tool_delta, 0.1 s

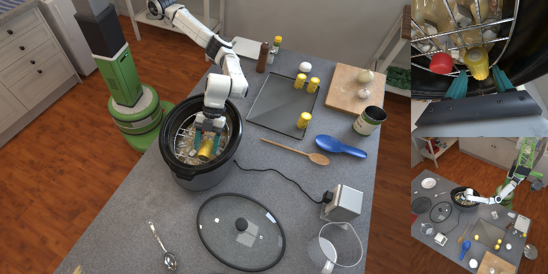R -17 712 452, -18 83 -54, 95 0 -32, 57. Base. Camera 886, -2 82 57, 100 3 0

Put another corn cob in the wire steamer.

R476506455499501502500 B500500500
